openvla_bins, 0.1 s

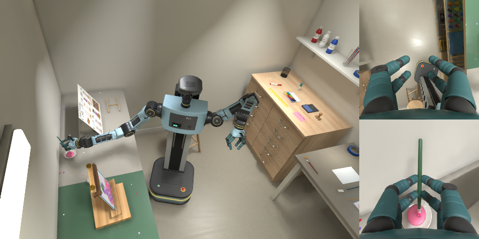R -860 185 1779, -93 10 35, 19 -69 70, 1, tips 19 -7 131, 19 10 131, -19 9 130, -19 -8 130. L 340 168 1504, -15 88 45, -97 -4 -25, 36, tips 19 26 131, 19 -26 131, -19 -26 131, -19 26 131. Base. Camera 1589, 12 -70 -70

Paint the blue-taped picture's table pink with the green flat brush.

126 130 126 128 128 128 0 128 128 128 128 128 128 128 128 128 128 128 128 128 128 128 128 128 128 83 128 128 128 128 128 128 128 128 128 128 128 128 128 128 128
